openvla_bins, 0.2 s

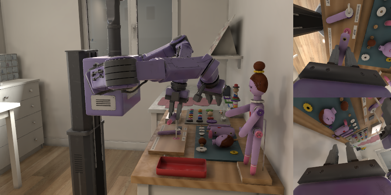R 276 13 1110, 32 57 76, -83 -21 51, 27. L 121 82 1200, -11 96 24, 94 18 -29, 22. Base. Camera 438, -2 -98 -19

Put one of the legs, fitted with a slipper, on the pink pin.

128 128 128 128 128 128 74 129 139 130 128 128 128 1 128 128 128
